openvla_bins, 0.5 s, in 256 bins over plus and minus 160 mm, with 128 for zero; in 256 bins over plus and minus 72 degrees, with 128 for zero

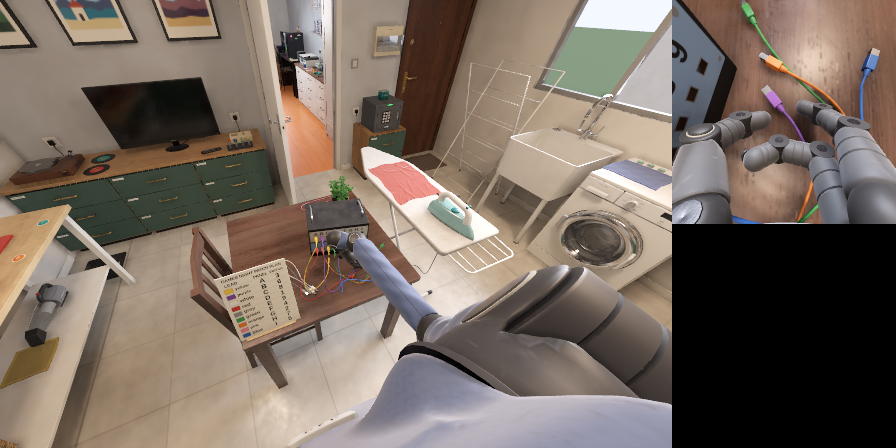R 116 193 1194, 45 49 75, 36 67 -65, 6, tips 0 -28 168, 15 25 181, -15 -25 119. Base. Camera 1736, 0 -72 -69

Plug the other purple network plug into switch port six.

129 116 131 150 134 108 6 128 128 128 128 125 126 128 128 128 128 128 128
